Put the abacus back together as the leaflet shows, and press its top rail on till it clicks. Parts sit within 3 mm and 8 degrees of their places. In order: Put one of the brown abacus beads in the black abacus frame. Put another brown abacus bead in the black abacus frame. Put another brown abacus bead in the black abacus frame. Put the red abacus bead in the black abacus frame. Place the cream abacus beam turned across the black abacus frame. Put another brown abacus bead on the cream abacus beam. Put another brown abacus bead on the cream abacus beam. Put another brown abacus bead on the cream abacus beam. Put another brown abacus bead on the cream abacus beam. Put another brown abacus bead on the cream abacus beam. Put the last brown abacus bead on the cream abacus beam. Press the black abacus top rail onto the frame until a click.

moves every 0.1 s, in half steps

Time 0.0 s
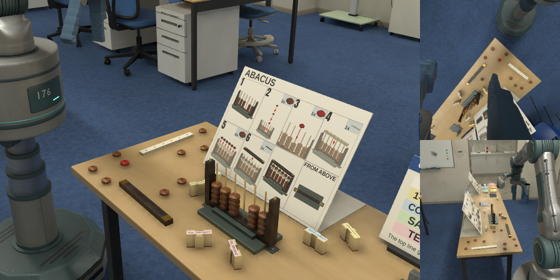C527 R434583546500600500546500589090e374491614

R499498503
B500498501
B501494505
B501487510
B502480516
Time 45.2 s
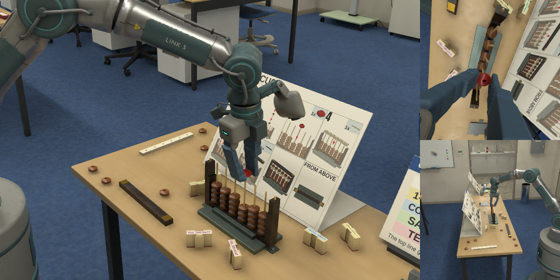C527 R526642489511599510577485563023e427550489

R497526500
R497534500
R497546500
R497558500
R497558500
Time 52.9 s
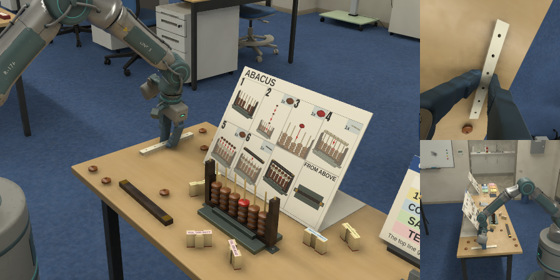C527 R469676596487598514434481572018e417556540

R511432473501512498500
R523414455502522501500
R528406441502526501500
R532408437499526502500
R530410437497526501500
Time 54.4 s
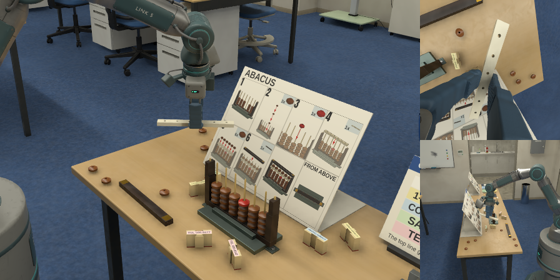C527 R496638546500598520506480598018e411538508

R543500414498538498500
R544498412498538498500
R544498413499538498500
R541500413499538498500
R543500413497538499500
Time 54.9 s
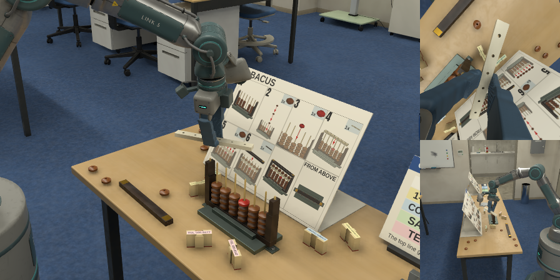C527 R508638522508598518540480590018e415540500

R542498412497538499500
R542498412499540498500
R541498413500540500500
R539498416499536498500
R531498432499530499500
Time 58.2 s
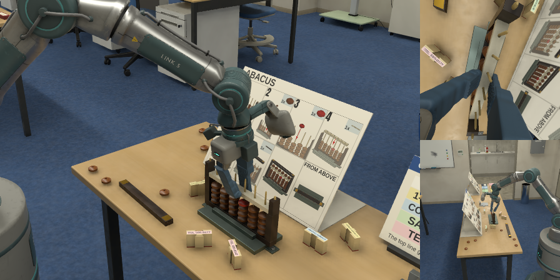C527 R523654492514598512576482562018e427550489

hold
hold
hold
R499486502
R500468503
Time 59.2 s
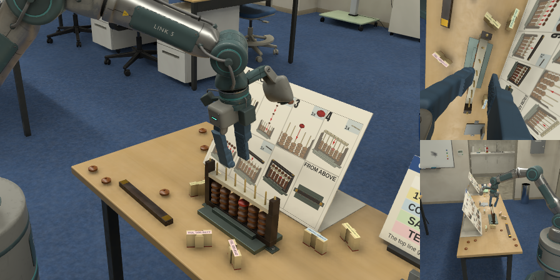C527 R520636502514598512576482562033e421544493

R468482605
R467488606
R466490606
R467490606
R468490605499498502500
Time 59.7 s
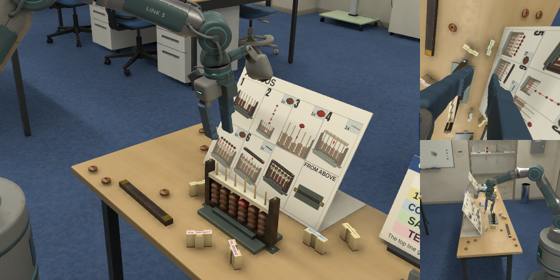C527 R512633530514598511576482562033e415540504

R468488605
R467488607
R467488607
R467490607
R468492605
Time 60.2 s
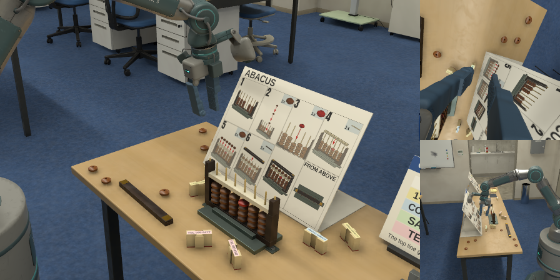C527 R504631559514599510576483562033e412541515

R468494605502500501500
R468498605
R467508604
R471524598500500500500
R480546589
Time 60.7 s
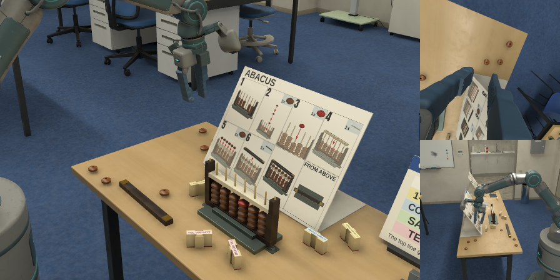C527 R497635587513599510576484562033e412545528

R490564582
R503574574
R511578570
R517580569502500501500
R517580569
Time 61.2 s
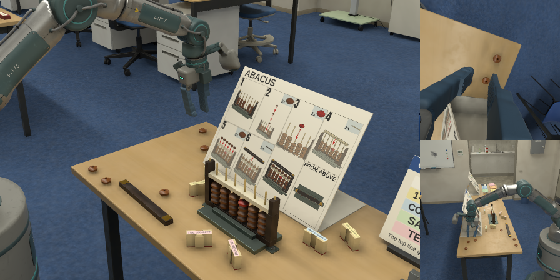C527 R499656608512599509577485562033e420560543

R518580567
R513566557
R509546541
R506524522
R502508507
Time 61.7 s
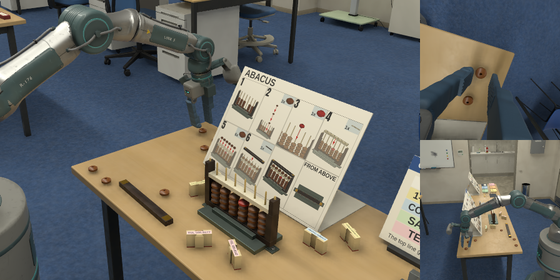C527 R502670620512599510577485562033e426577553

hold
hold
R500498497
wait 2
R499498494
hold
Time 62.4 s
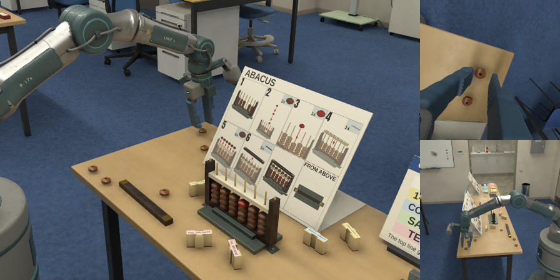C527 R502670619512599510577484562033e426577553

R501496496
hold
hold
R497508498500500500497
R494518498
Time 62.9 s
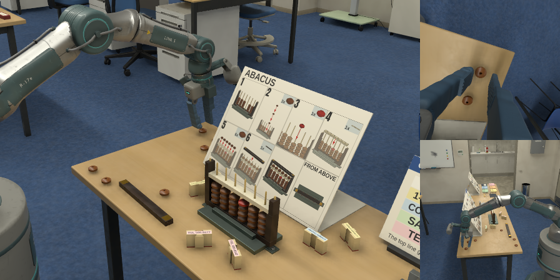C527 R502671619512599510577484562033e426577553

R494526498
R495526496
R496522495
R498514496
hold
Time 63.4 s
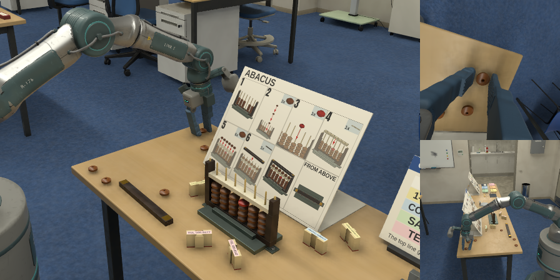C527 R501677619512599510577484562030e426579554

hold
hold
R498502499500500500482
hold
hold
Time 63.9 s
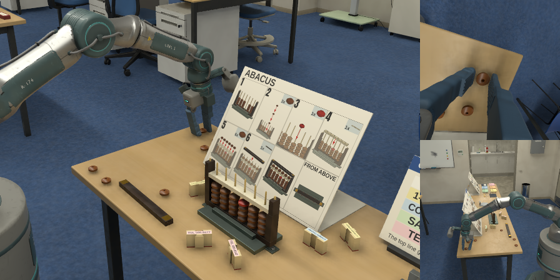C527 R501677619512599509577485562030e427580554

hold
R500500497
hold
R500498497
R498482496
R497462490
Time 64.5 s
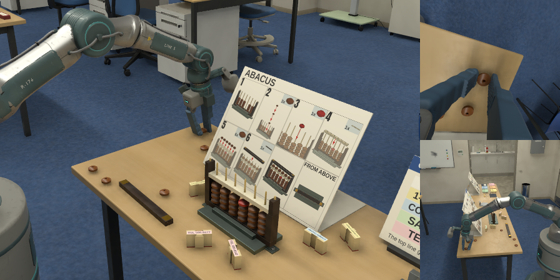C527 R501677619512599510577485562024e426579553

R496434472
R491416451
R489408437
R488410432
R486414431
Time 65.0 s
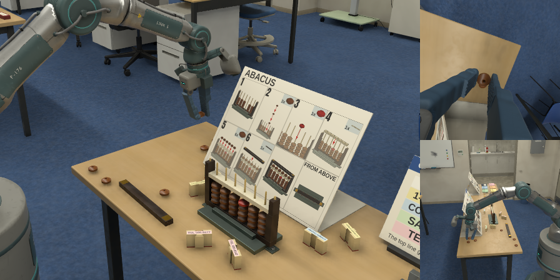C527 R499656606513599510576484562024e420561543

R487414429
R488414432
R490418436
R496436445
R504456451
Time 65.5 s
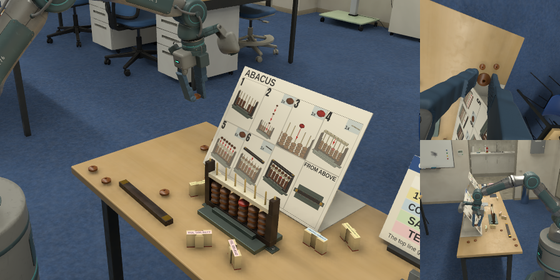C527 R496635589512599510577484562024e413547531

R516472437
R524478416
R530486401
R533494398
R534500396
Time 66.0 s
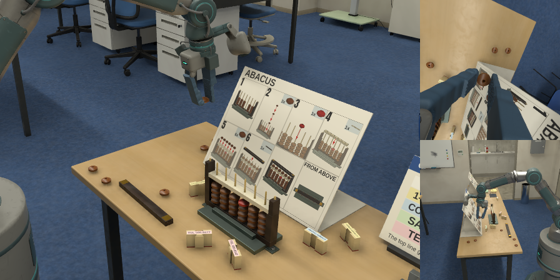C527 R503631567512599510577484562024e413543520

R532504395
R531506396
R531504396
R533506398
R531508396
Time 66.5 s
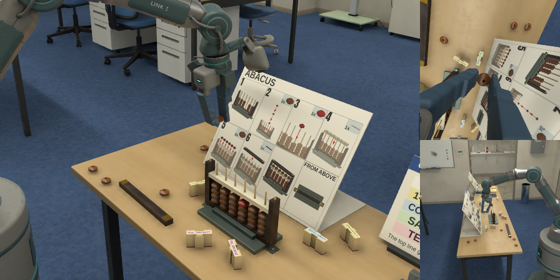C527 R513633539512599510577484562024e417542509

R530508398
R530508398
R532508399
R533508398
R533508398
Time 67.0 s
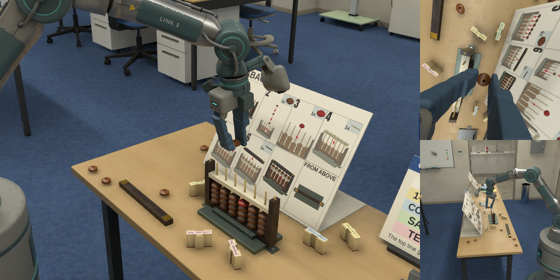C527 R522636511512599510577485562024e423546498

R530508398
R531506401
R530506405
R522506427
R513502452
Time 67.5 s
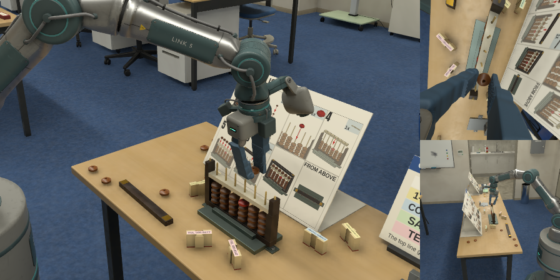C527 R530639486511599510577485562024e430552487

R504498478
hold
hold
hold
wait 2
R496496502
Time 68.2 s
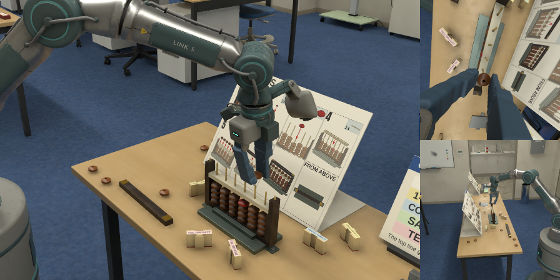C527 R531639483512599510577485562024e431553486

R495496504
hold
hold
hold
R500506500
R500516500
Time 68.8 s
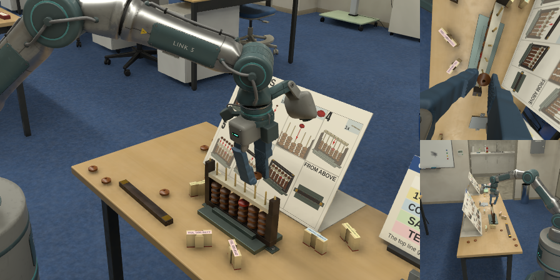C527 R531640483512599510577485562024e431553486

R500522500
R497522500
R497526500
R497530500
R497532500
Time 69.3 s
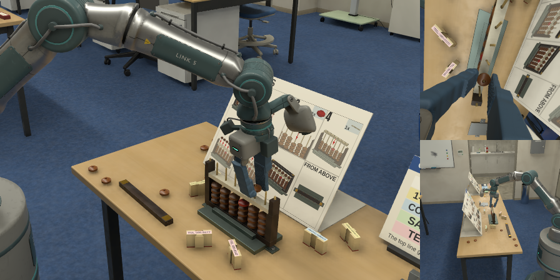C527 R531648483512599510577485562024e433555486

R497526500
R497514500
hold
hold
hold
R496498502500500500510
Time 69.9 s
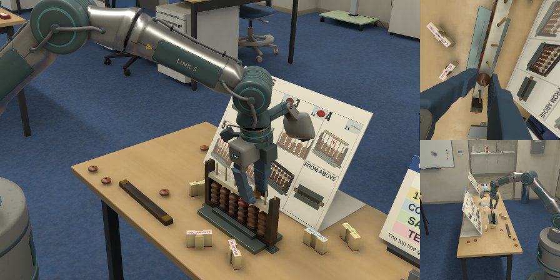C527 R531651483512599510577485562024e433556486

hold
hold
hold
R499486502
R500466503
